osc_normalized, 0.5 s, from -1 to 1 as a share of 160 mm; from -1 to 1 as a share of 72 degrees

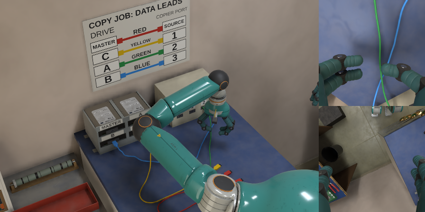R 334 -163 324, 0 0 -100, 0 100 0, 126, tips 0 -75 146, 12 74 147, -12 74 147. L 498 185 62, 1 0 -100, 29 96 1, 25, tips 0 22 129, 12 -21 131, -12 -21 130. Base. Camera -852 406 1290, 78 -1 -63, -4 -100 -4

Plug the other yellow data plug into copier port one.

[0.000, 0.000, 0.000, 0.000, 0.000, 0.000, -1.00, 0.000, 0.000, 0.000, 0.000, 0.000, 0.000, 0.000, 0.000, 0.000, -0.661, 0.053, -0.107, -0.001, 0.001, -0.442, 0.59, 0.000, 0.000, 0.000, 0.000, 0.000, 0.000, 0.000, 0.000, 0.000, 0.000, 0.000, 0.000]
